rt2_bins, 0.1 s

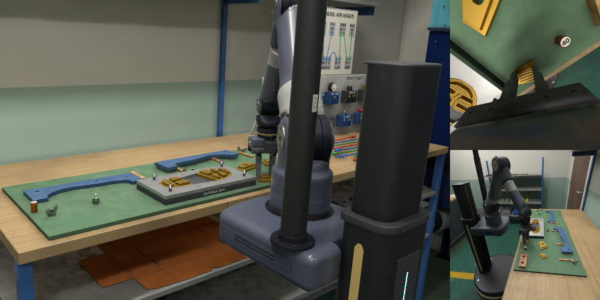R 387 -201 35, 0 0 -100, -41 -91 0, 32. Base. Camera -616 796 457, 75 -62 -24, -63 -78 4

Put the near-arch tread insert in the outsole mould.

0 128 128 132 128 128 128 206 128 128 128
